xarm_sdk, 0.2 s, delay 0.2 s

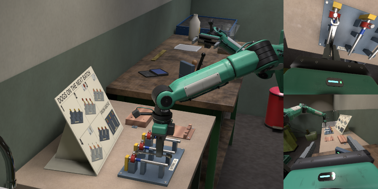R 591 -10 296, -19 98 -7, 98 19 7, 110. L 291 901 99, -1 0 -100, 36 -93 0, 10. Base. Camera -425 2154 812, 51 -79 -33, -83 -56 6
right.set_servo_cartesian([591.1, -10.1, 296.3, 134.2, -84.1, 146.6])
right.set_gripper_position(850)
left.set_servo_cartesian([291.3, 901.1, 99.0, 179.9, 0.4, 21.2])
left.set_gripper_position(78)
base.move(0.0, 0.0, 0.0)

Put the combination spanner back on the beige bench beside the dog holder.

right.set_servo_cartesian([591.3, -10.1, 296.1, 133.6, -84.1, 147.3])
left.set_servo_cartesian([330.3, 866.6, 120.7, 179.9, 0.4, 13.6])
left.set_gripper_position(0)
base.move(0.0, 0.1, 0.0)
